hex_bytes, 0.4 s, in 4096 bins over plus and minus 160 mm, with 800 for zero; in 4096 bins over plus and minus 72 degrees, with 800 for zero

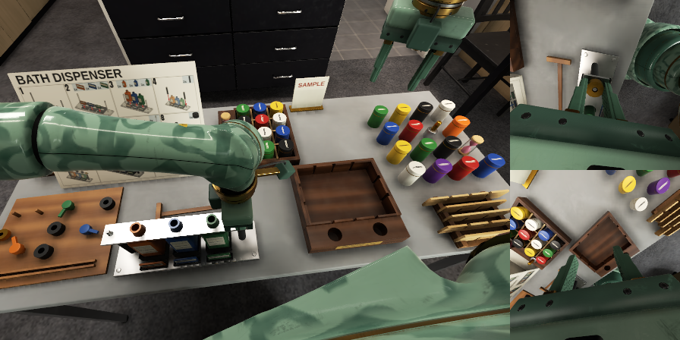R 265 274 401, -1 100 1, 92 1 -39, 59. L -31 452 196, 0 100 0, 8 0 -100, 25. Base. Head -22 55. Camera 584, 0 82 57, 100 0 0

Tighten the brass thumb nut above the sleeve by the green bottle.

80080080080080080076B8087FB8027FC7FEB74DCC800800800800800
